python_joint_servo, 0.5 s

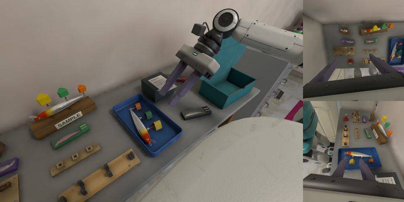R joints 103 101 -94 114 126 -79 -62, 352 -342 986, 18 62 -76, 96 -28 0, 47. L joints 126 17 -101 59 -60 108 -137, 515 130 1164, 0 0 -100, 0 -100 0, 128. Torso joints 323. Base. Camera 130 -57 1297, 53 -51 -68, -69 -72 0
right.servo_j([1.802, 1.762, -1.648, 1.984, 2.207, -1.376, -1.079])
right.gripper.move(0.047)
left.servo_j([2.199, 0.290, -1.760, 1.023, -1.050, 1.880, -2.384])
left.gripper.move(0.128)
torso.move(0.323)
base.move(0.000, 0.000, 0.000)

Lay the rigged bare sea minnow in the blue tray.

right.servo_j([1.803, 1.760, -1.642, 1.979, 2.212, -1.385, -1.078])
